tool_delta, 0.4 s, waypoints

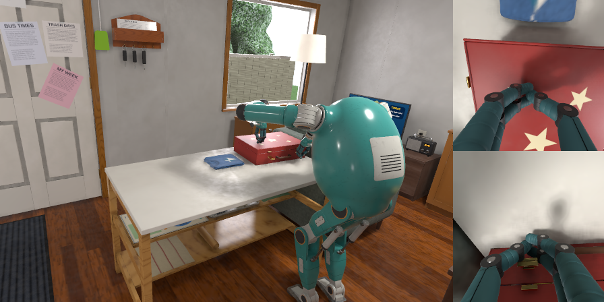R 517 639 1728, -16 94 29, -88 -1 -47, 0, tips 0 -3 144, 12 4 146, -12 3 146. L 244 564 1752, 1 100 0, -47 0 88, 0, tips 0 4 143, 12 -1 145, -12 -1 145. Base. Camera 684, 2 34 94, 100 -6 0

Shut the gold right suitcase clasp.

R496500490500500500500t500506498i500496499m500494498 L500500505500500500500t500488494i500508496m500509496 B500500500
